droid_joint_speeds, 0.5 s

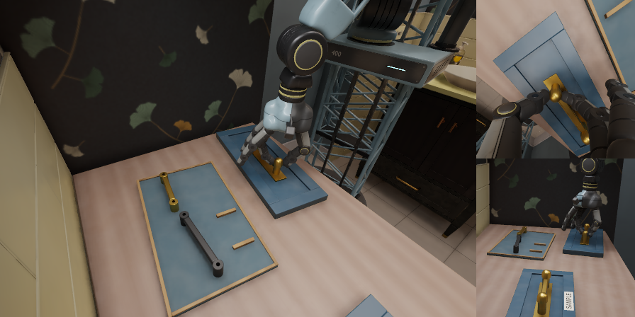R joints -35 45 -33 119 49 31 18, 615 73 70, 0 0 -100, 60 -80 0, 18, tips 0 -22 175, 30 99 175, 0 19 177, -30 99 175. Torso joints 599. Base. Camera 1058 355 461, -56 -55 -61, -73 68 5

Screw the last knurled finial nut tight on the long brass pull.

[-0.01, -0.02, -0.02, 0.01, -0.02, 0.01, 0.01, 0.84, 0.000, -0.022, 0.005, 0.000, 0.002, -0.001, 0.000, 0.032, 0.010, 0.000, 0.002, -0.001, 0.000, 0.000, 0.000, 0.000]
